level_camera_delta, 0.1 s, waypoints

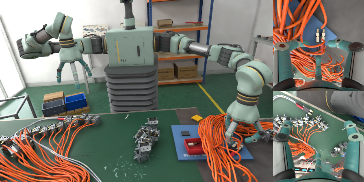R -298 277 731, 0 100 0, 99 0 -11, 142, tips 0 -82 147, 71 41 147, -71 41 147. L 329 452 486, -7 100 -5, 91 5 -41, 55, tips 0 35 136, 31 -18 137, -30 -18 137. Base. Camera 510, -3 44 90, 100 7 0

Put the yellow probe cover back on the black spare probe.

R500500501500500500500 L460470630500498500501t500500500i500500499m500500499 B500500500
